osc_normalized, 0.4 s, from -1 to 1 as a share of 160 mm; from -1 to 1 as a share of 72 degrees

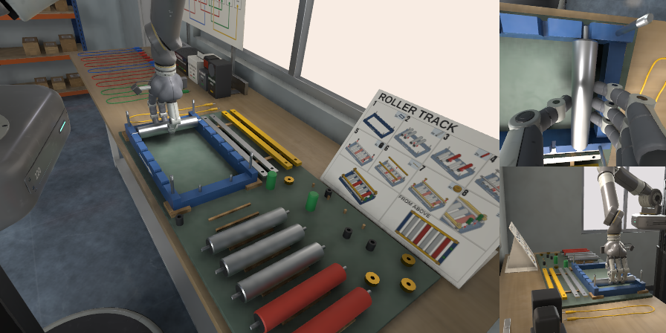R 324 521 885, -4 10 -99, -34 94 10, 31, tips 0 -29 175, 30 25 178, 0 25 178, -30 25 178. Base. Camera 341 -391 1363, 24 78 -58, 97 -24 8

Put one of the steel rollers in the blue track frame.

[-0.003, 0.001, -0.017, 0.000, 0.000, 0.000, 0.57, 0.000, -0.148, 0.050, 0.000, 0.081, 0.024, 0.000, 0.081, 0.023, 0.000, 0.080, 0.023, 0.000, 0.000, 0.000]
